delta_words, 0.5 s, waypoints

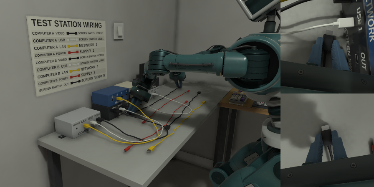R 301 393 1611, 27 86 42, 85 -1 -53, 19. L -41 392 1054, -45 86 -25, -62 -10 78, 19. Base. Camera 420, 0 27 96, 100 -1 0

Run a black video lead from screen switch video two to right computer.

R right 84 up 68 near 58 ccw 1 close 19 L right 86 up 67 near 48 tipnear 1 ccw 5 tipright 1 close 19 B500500500
